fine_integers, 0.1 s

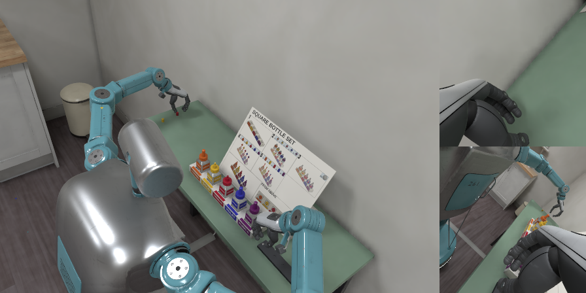R 390 -241 151, 0 1 -100, -3 100 1, 21, tips 15 29 124, 24 65 125, 7 65 126. L 589 565 63, 0 -1 -100, -99 16 -1, 26, tips 15 -26 124, 24 -67 126, 6 -67 125. Base. Camera -148 -657 1092, 47 58 -66, 81 -59 6
39016,-24139,15120,-465,31403,84,2149,1506,2874,12391,2360,6513,12539,652,6534,12568,58930,56486,6265,20300,-23907,208,2554,1489,-2649,12407,2374,-6713,12568,636,-6692,12519,0,0,0

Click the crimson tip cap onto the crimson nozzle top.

39019,-24142,15119,-468,31410,86,2162,1517,2935,12394,2362,6507,12541,649,6528,12571,59576,59523,5378,20282,-24050,70,2575,1496,-2614,12406,2424,-6766,12525,631,-6776,12518,-1,1,1
